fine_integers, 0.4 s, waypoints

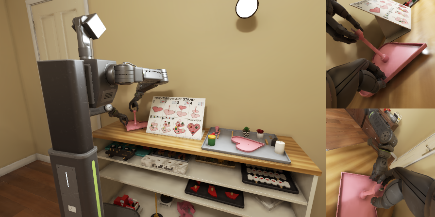R 520 -25 147, 1 -15 -99, -6 99 -15, 35, tips 13 15 105, 20 63 105, 5 63 105, -8 34 55, -18 33 49. L 503 64 24, 15 -13 -98, -58 79 -20, 0, tips 11 -35 104, 21 -44 105, 5 -44 104, -9 -36 47, -18 -35 43. Base. Camera -690 -647 463, 93 29 -22, 29 -96 -2
52019,-2462,14692,-912,31300,-2381,3474,1308,1548,10478,2007,6296,10506,481,6268,10501,-818,3389,5508,-1828,3284,4878,50256,6359,2376,-9484,28764,-2645,0,1082,-3497,10357,2085,-4409,10506,477,-4401,10392,-878,-3631,4717,-1845,-3524,4275,0,0,0

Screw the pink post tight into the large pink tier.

52002,-2318,14726,-10088,29226,-2044,2299,1221,2303,10435,2008,5744,10508,480,5872,10501,-822,3367,5493,-1724,3283,5030,50265,6436,2185,-9454,28751,-2592,0,1438,-6929,8154,1750,-3489,10062,255,-2214,8594,-888,-3654,4710,-1799,-3477,4316,-1,0,0
